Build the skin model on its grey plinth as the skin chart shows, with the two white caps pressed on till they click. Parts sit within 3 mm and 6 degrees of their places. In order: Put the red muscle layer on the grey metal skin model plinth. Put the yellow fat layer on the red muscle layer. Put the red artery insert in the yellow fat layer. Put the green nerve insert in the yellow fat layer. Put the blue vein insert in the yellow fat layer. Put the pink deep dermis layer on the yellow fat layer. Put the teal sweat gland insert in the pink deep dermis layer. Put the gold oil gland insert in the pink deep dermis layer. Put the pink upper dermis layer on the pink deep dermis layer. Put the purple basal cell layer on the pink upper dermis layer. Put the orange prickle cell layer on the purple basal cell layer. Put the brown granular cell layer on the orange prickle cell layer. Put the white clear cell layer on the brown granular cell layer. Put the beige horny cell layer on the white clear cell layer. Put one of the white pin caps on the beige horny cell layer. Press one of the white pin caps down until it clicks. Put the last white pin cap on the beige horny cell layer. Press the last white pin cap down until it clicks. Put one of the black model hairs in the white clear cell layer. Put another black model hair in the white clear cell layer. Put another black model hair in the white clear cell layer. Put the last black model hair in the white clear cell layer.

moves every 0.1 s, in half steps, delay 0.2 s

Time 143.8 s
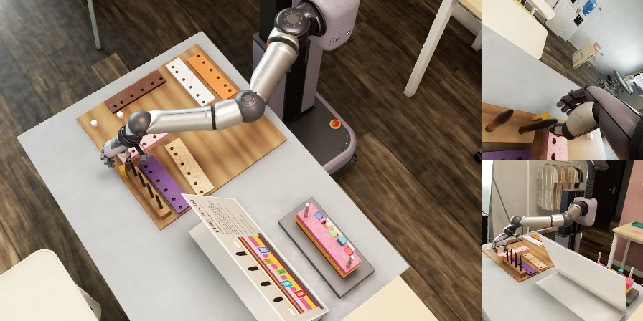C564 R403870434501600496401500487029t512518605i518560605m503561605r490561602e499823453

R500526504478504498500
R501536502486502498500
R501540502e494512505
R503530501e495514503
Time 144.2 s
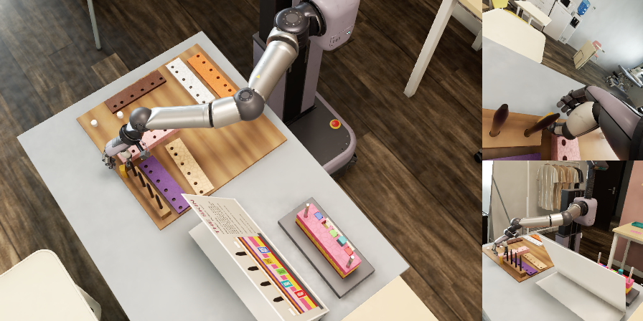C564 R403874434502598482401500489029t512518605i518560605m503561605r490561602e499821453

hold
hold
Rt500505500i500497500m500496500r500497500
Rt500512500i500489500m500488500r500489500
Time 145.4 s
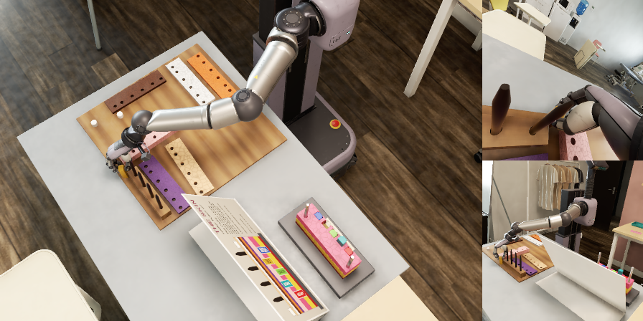C564 R403880434502597478401500489012t513529604i517554605m504554605r490549602e498823454

hold
R503466501
R504436503
R515420510500508500500
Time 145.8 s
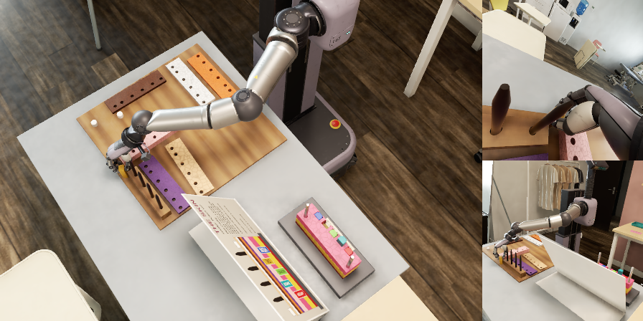C564 R403880434502597478401500489012t513528604i518553605m503553605r490548602e498823454

R528430519500518500500
R541456531501530502500
R552482538501538502500e566506475
R557498545500544500500e571514476
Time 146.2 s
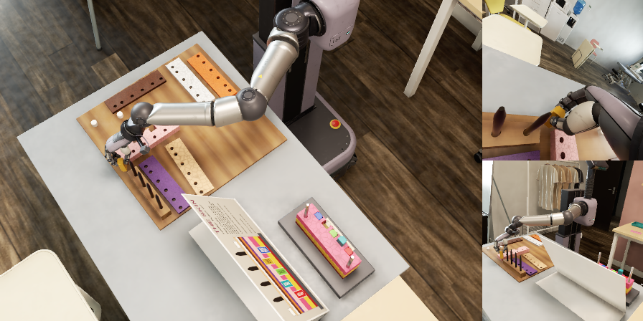C564 R404869435501597478400500494012t513528604i518553605m503553605r490548602e502820452

R561504547500546500500e573514480
R562506544500546500500e569514484
R564506541501546502500e570518488
R564506536503546501500e566526492
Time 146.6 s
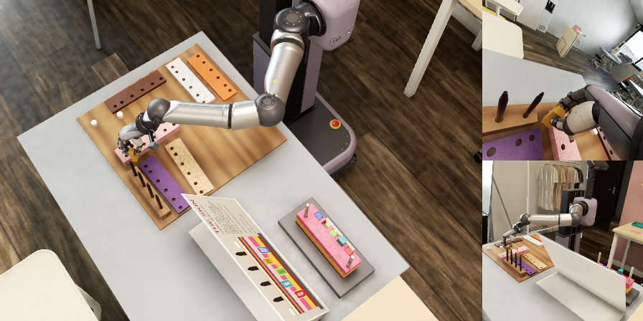C564 R414867442495597478402499519012t513528604i518553605m503553605r490548602e514821448

R564506532502546499500e565524495
R564508527502546499500e558526499
R564508523500546500500e557530502
R566506518501546502500e555534505
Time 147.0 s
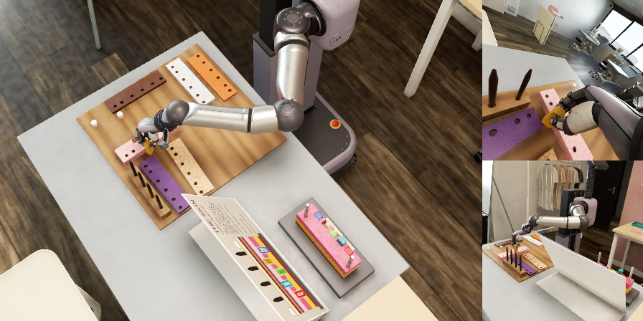C564 R423868448489597480409499542012t513528604i518553605m503553605r490548602e526824446

R566506515500546500500e551532507
R565506509500546500500
R565506504502546499500
R567506499503546501500
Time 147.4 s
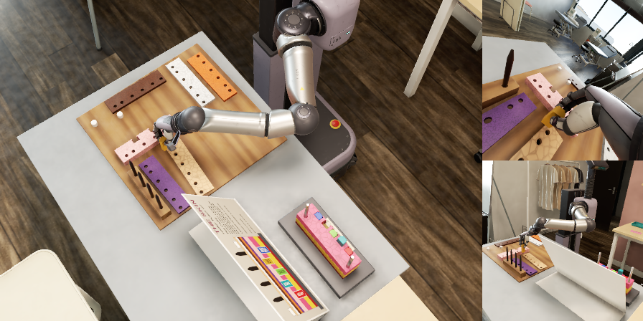C564 R436870452483597484427498568012t513528604i518553605m503553605r490548602e537830446

R569506493500546500500
R569504489500546500500
R567504485500546500500e523516509
R568506483500546500500
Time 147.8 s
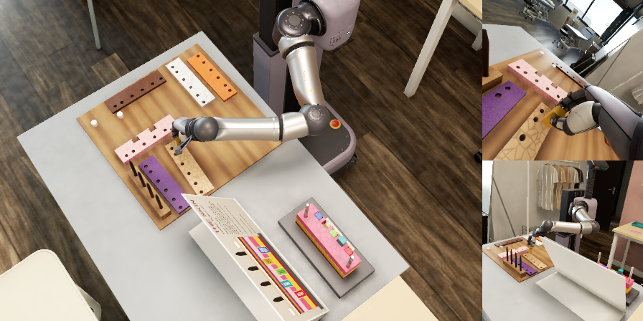C564 R447871452479597490449498586012t513528604i518553605m503553605r490548602e545833448

R569506477500546500500
R569506473500546500500
R570504470500546500500
R567506469500546500500
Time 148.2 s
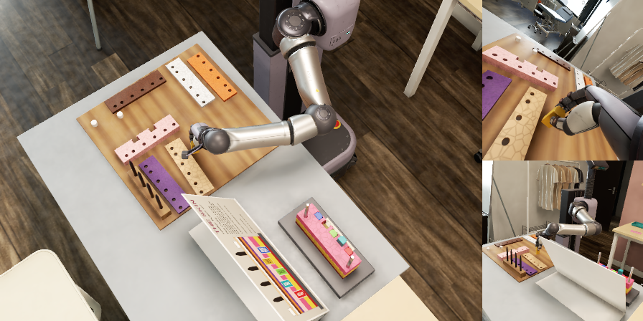C564 R459872449477597496475498597012t513528604i518553605m503553605r490548602e549835449

R564508471500542500500e503500501
R550516478500532500500
R532522488500520500500
R513518495
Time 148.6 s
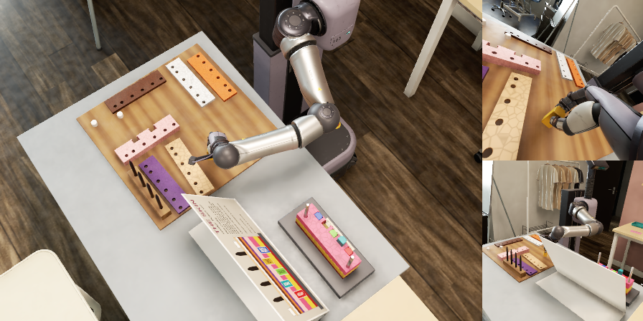C564 R471873444476597503503498600012t513528604i518553605m503553605r490548602e551834450

R504510500
hold
R501498502
hold
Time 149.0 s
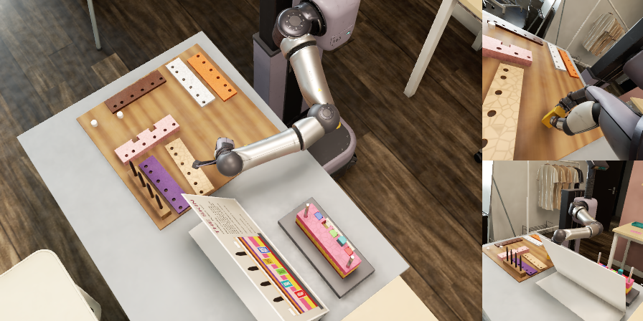C564 R475877442476597505512497599012t513528604i518553605m503553605r490548602e551836450

hold
R500504500503502496500
R499508498503502494500e485486492
R499512498503504494500e485484492
R501510497504502495500e487482493
R502510499
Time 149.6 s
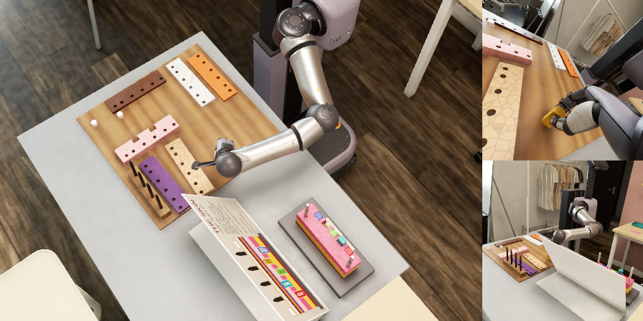C564 R475878442478597507512496599012t513528604i518553605m503553605r490548602e550835450

R502510499
R501506502
Rt500512496i500493498
hold
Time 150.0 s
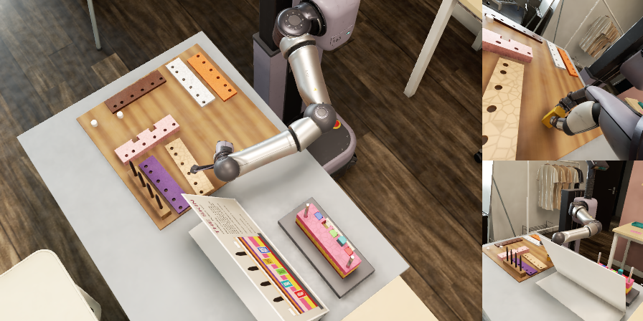C564 R475880441480598509513494599012t513528604i518553605m503553605r490548602e548833449

hold
hold
hold
R501500502
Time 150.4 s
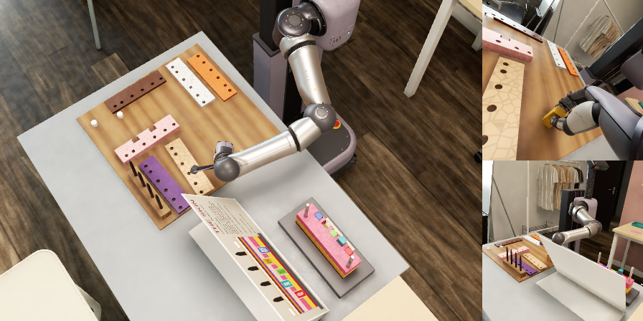C564 R475880441480598509513494599012t512528604i518553605m503553605r490548602e548833449

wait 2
Rt500506498i500496499m500497499
Rt500499500i500499500m500499500
Rt500499500i500502500m500502500r500502500
Rt500498500i500503500m500503500r500503500
Rt500497500i500504500m500504500r500505500
Rt500493500i500506500m500506500r500511500
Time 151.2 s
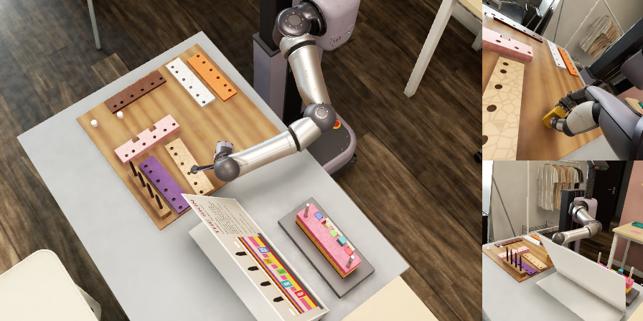C564 R475880441480598509513494599015t512526604i518554605m503555606r490549602e548833449

Rt500493500i500504500r500509500
Ri499503500r500507500
hold
hold
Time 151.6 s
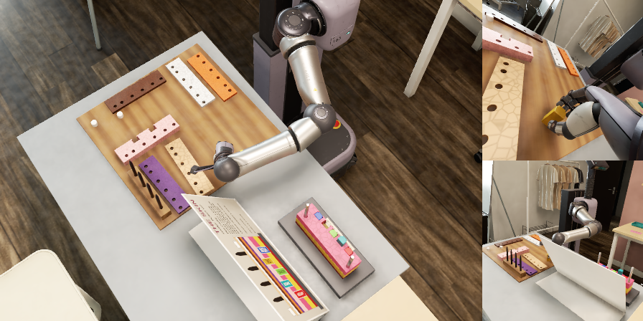C564 R475880441480598509513494599028t512520604i518560605m503560606r490559602e548833449

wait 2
R500474504498500496500
R500452504496500493500
R499442507491502482500
R499450507488502473500e473426487
R497464508487500471500
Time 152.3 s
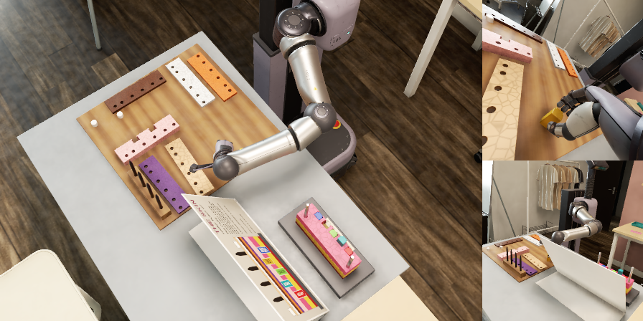C564 R475877441482598508513494599030t512518604i517561605m503561606r490561602e548831448

R498476505490496476500
R500486504495476487500
R501492502497452495500
R503496501499428498500
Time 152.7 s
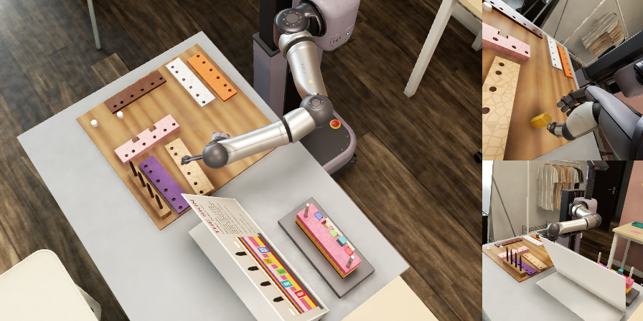C564 R475870442496600501513499599030t512518604i517561605m503561606r490561602e544820447

R503498501500416500500e569502520
R501498502501406502500
R501498502499400503500
R501498502498392501500e575480535
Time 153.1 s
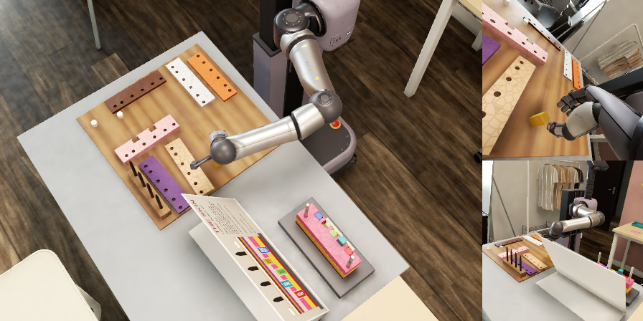C564 R475869442501600499476501597030t512518604i517561605m503561606r490561602e551818449

R501498502498386501500
R501498502499380503500e554446537
R501496502499382503500e529416534
R499496503500398504500
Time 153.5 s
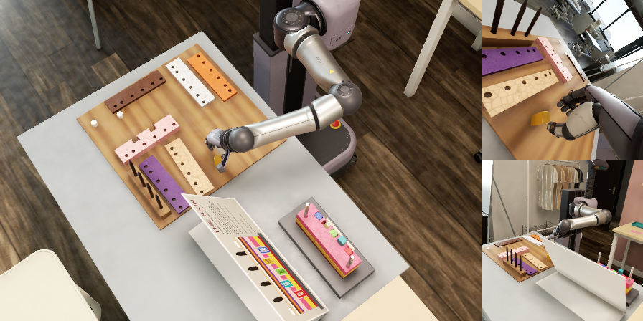C564 R475870442501600499422502563030t512518604i517561605m503561606r490561602e564815454

R499496503500418504500e477394521
R499498503501432502500
R502498504501438502500e447402519
R503498505500438500500e461448507
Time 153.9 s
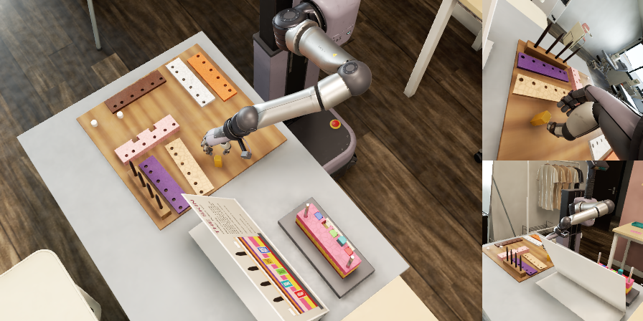C564 R475869442501600499400501503030t512518604i517561605m503561606r490561602e566799460

R500498504501434502500
R500496500499428503500
R499498498499418503500
R499496498499408503500
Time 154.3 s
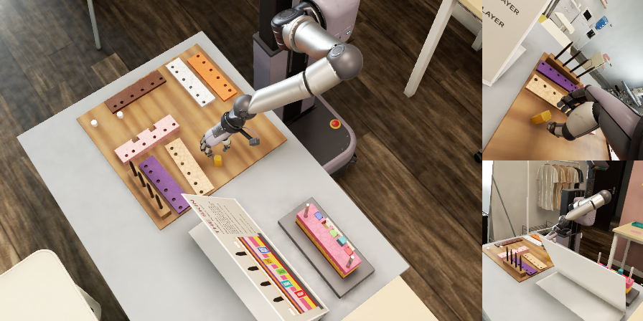C564 R475869443502600500406501466030t512518604i517561605m503561606r490561602e560788461

R498496501499402503500
R499496503499402503500
R501498502498410501500
R501498502498418501500
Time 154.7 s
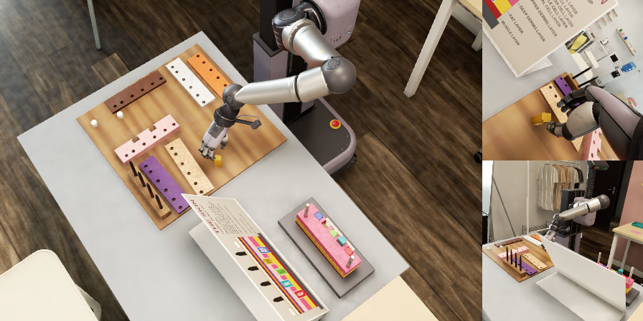C564 R475869442501600500436501423030t512518604i517561605m503561606r490561602e554794455

R501500502500440500500
R501498502500466500500
hold
R504498503
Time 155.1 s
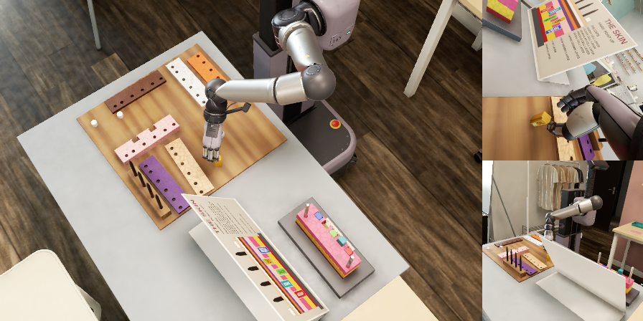C564 R475869442500600500482500402030t512518604i517561605m503561606r490561602e542795452

hold
hold
R501502502
R503516501
R504530498500498500500
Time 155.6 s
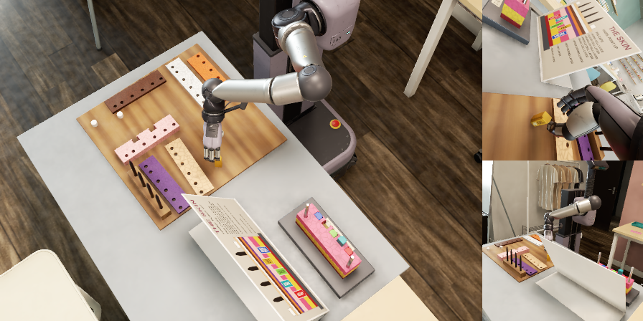C564 R475869442500600500487500401030t512518604i517561605m503561606r490561602e541795451

R504540498500496500500e488522490
R502540499e485524490
R503538501
R503532501
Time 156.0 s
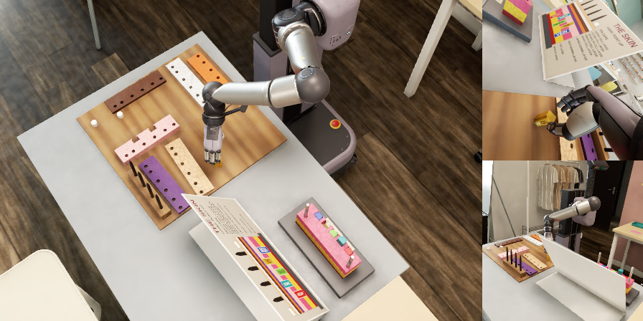C564 R475873442500600500488500401030t512518604i517561605m503561606r490561602e539797450

R503520501
hold
R501500502
Rt501504500i500497500m500495499r500496500
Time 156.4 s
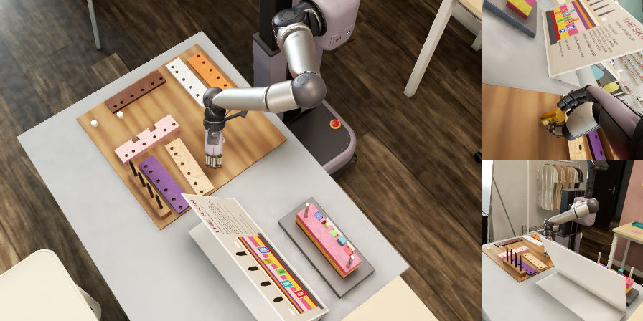C564 R476880442500600500489500401030t512518604i517561605m503561606r490561602e537800449

Rt501512500i500489500m500487499r500488500
Ri500489500m500488500
Rt500502500i500499500m501500500r500495500
Rt500505498i500499499m500501499r500499500
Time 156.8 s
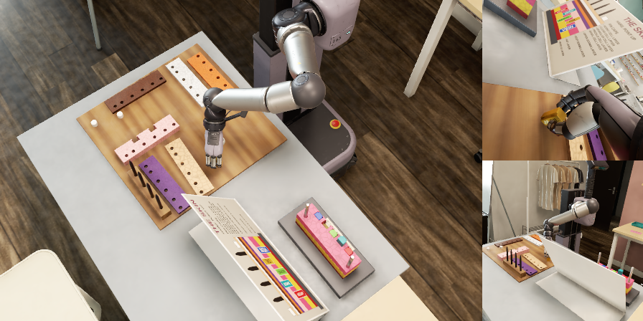C564 R476880442500600500489500401021t513522604i517557605m503556605r490556602e537800449

R501500502t501511496i500496498m500499498
Rt501512496i500493498
Rt501511497i500492498m500495499r500499500
Rr500498500
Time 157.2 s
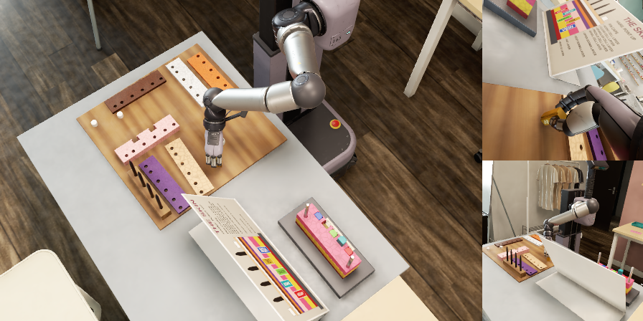C564 R476880442500600500489500401014t513527604i518554605m503554605r490551602e537800449

hold
hold
R503468501r500499500
R505438497
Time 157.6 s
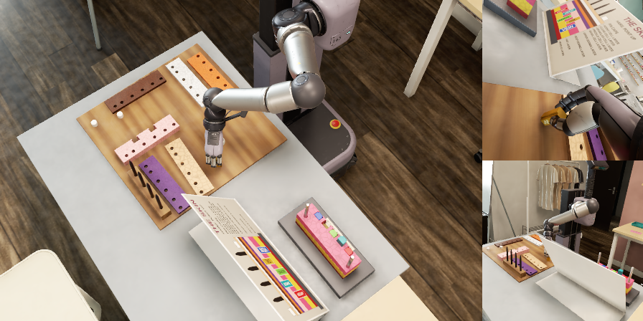C564 R476880442500600500489500401012t513528604i518553605m503553605r490549602e537800449

R514406488
R525392475500502500500e562460528
R540396456500512500500e587468536
R554410440500522500500e602480544
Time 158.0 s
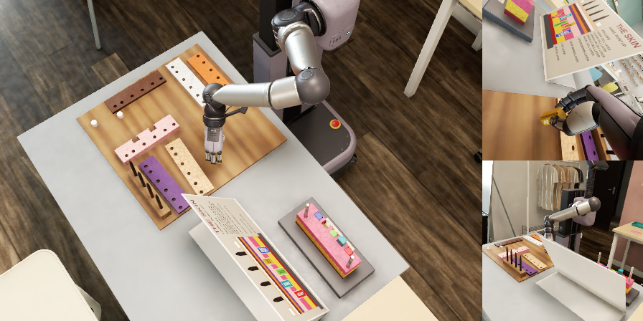C564 R476872441500600500489500401012t513528604i518553605m503553605r490548602e541796451

R568430424498530501500e609494549
R577442414498530501500e606506551
R582452412497530499500e597516551
R587454412497530499500e584524548
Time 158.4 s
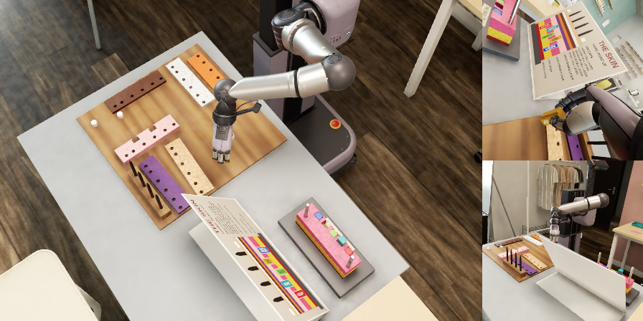C564 R484855431500600500478500402012t513528604i518553605m503553605r490548602e558791458

R589454415497530499500e574524547
R593454419498530501500e563526544
R598454424498530501500e552528538
R600454427497530499500e544534531
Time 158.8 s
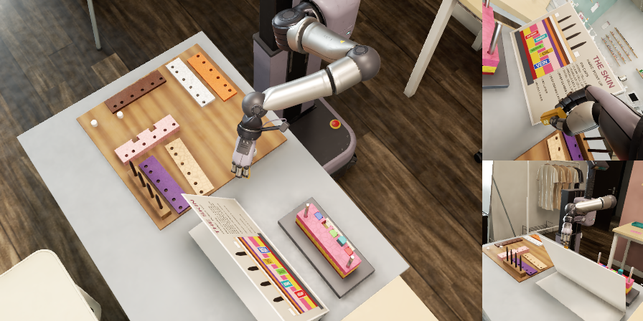C564 R499847415500600499461499408012t513528604i518553605m503553605r490548602e574795467

R602454431497530499500e535534524
R604454436497530499500e527534517
R610454442497532499500e519530510
R611458449497532499500e514530504
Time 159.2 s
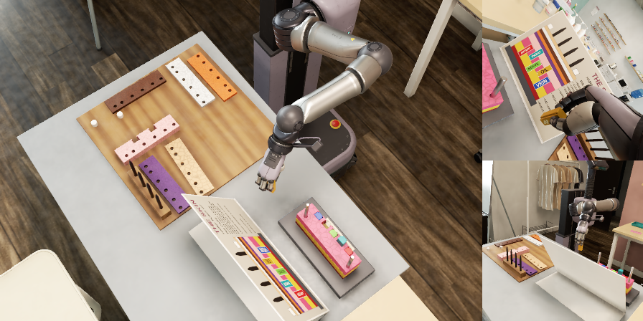C564 R516839401499600498445498417012t513528604i518553605m503553605r490548602e582800473

R610472451497536499500e506532495
R604492457499536498500
R592530461500530500500
R578562468500518500500
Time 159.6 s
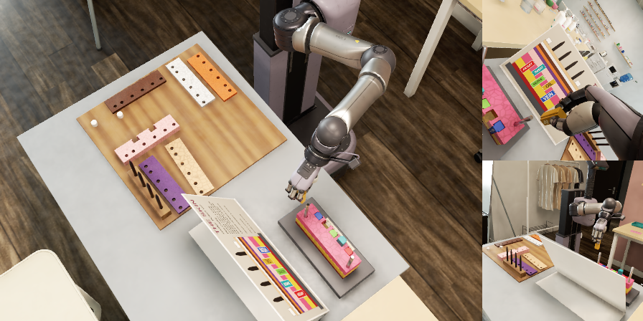C564 R535832391499600498430498429012t513528604i518553605m503553605r490548602e585806474

R557592479
R536604488497504499500e509556504
R518594495m500495498e507552501
R506574499e505544502
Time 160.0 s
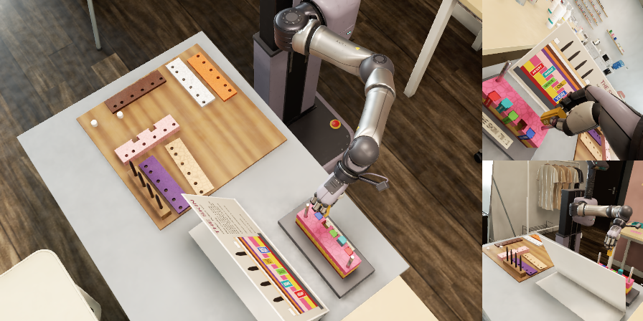C564 R549839385498600498421498439012t513528604i518553605m503553605r490548602e585813472

R501540502
hold
hold
hold
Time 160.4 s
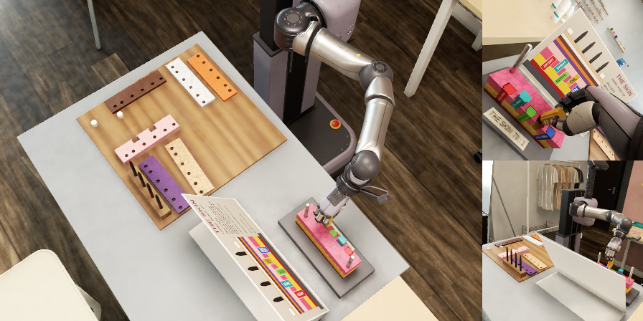C564 R552855383498600498420497440012t513528604i518553605m503553605r490548602e586821473

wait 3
R499496503
hold
hold
R500500504503498501500
R502502504504496503500
R502506504505494504500
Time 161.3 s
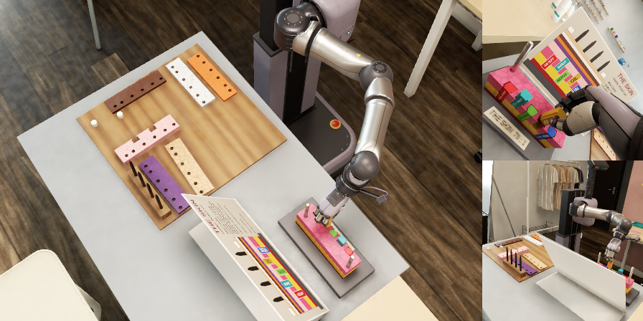C564 R552856383498600497420497440012t513528604i518553605m503553605r490548602e587821473

R502506504505494504500
R502508504
R501508502501498502500
R499510503
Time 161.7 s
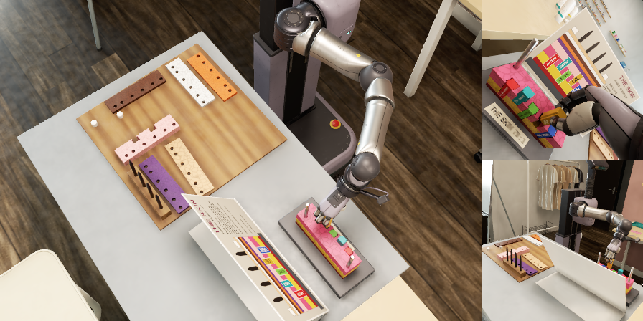C564 R552857384496600500422497437012t513528604i518553605m503553605r490548602e586821473

R499510503
hold
hold
hold
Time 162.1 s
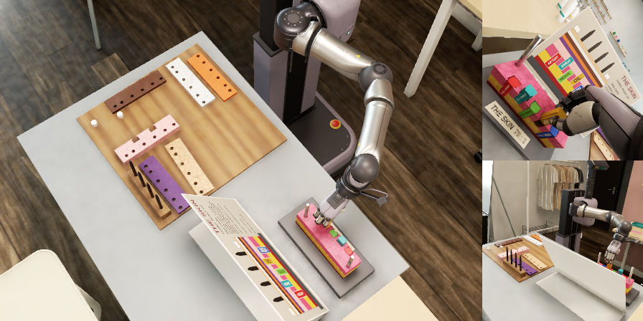C564 R552859384496600500422497437012t513528604i518553605m503553605r490548602e586822473

hold
R502510504
R502522504498502501500
R502530504
R501528502
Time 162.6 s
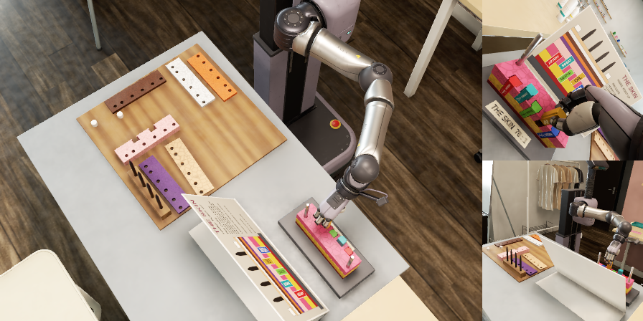C564 R552860384496600500422497437012t513528604i518553605m503553605r490548602e587822473

R501518502
Rt500511496m501494497
hold
hold
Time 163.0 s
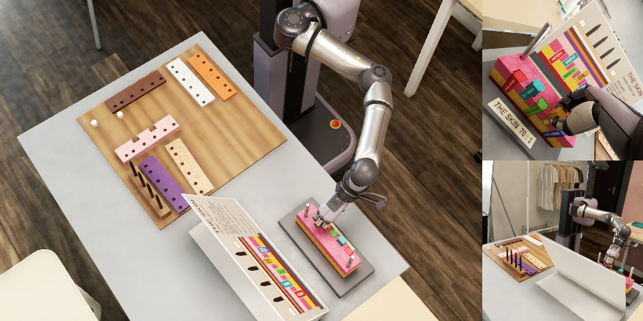C564 R552865384495600500422496438012t513528604i518553605m503553605r490548602e587825474

Rt500508497i499494498m500496498
Rt500503500i500498500m500499500
Rt500499500i500501500m500501500r500501500
Rt500498500i500503500m500502500r500503500
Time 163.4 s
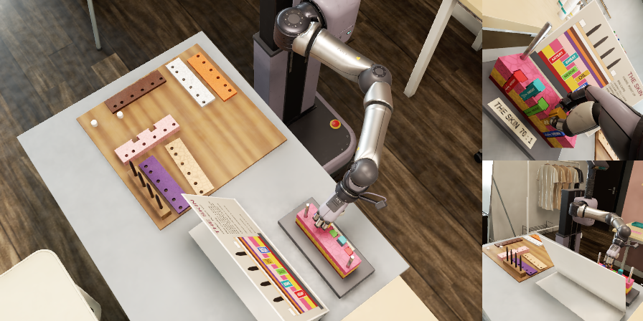C564 R552865384495600500422496438013t513527604i518553605m504552605r490548602e587825474

Rt500497500i500504500m500503500r500504500
Rt500496500i500504500m500504500r500505500
Rt500496500i500503500m500504500r500509500
Rt500496500i500502500
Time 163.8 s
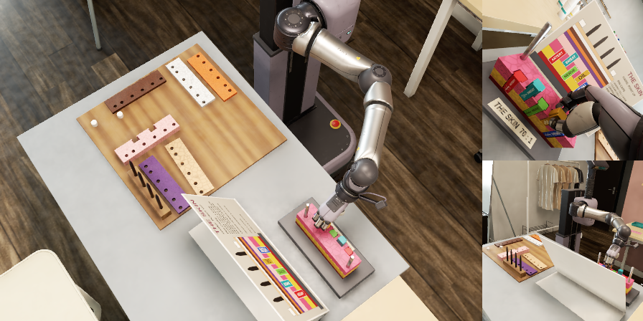C564 R552865384495600500422496438017t513525604i518555605m504554605r490551602e587825474

Rm500502500
hold
hold
hold
R499468503
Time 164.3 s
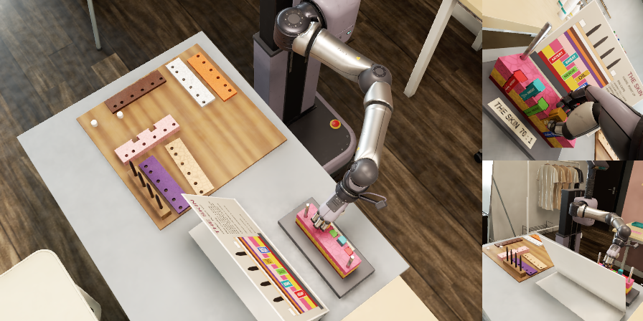C564 R552865384495600500422496438026t512520604i518559605m504559605r490559602e587825474

R497436504e500476500
R486402512e501458502
R470392520500498500500t500495500i500505500m500505500r500505500e500454500
R448402534500496500500t500487500i500513500m500513500r500511500e503470505
R432426542500492500500t500482500i500518500m500517500r500518500e504500503
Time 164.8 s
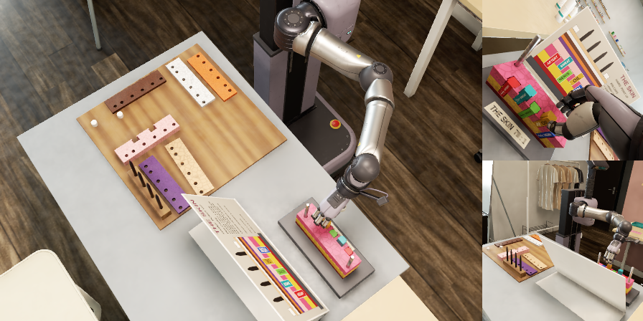C564 R552857384495600500422496438026t512520604i518559605m504559605r490559602e587821473

R428458544502480499500m500513500r500513500e503528501
R434480542502466499500t500492500r500508500e502530499
R427502545502460499500e503522501
R414510552500458500500e498504496
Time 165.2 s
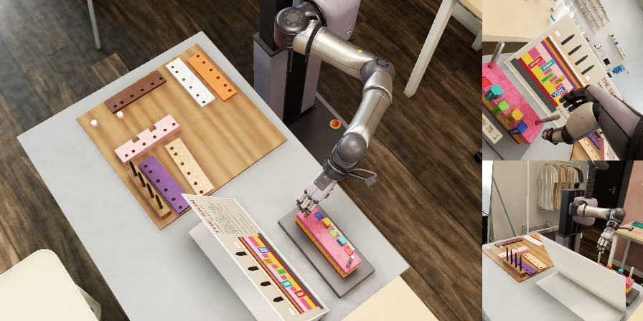C564 R541842390496600500425497434059t512504604i518576606m504575605r490576603e587819474

R399518562500460500500e492492489
R392524566501462502500e484488479
R389528567501462502500e469488462
R389528567501462502500e456484451
